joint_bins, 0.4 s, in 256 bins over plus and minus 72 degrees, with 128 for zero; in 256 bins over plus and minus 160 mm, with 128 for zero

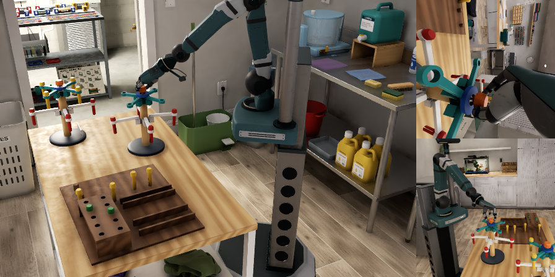R joints -9 0 133 -8 -56, 552 56 291, 52 -42 -74, 64 77 2, 17, tips 16 24 124, 15 67 125, 7 44 63. Torso joints 668. Base. Camera -40 1785 978, 15 -88 -46, -98 -17 0

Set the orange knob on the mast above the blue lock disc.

128 128 128 128 128 76 128 115 129 127 142 130 128 127 130 128 128 128 128
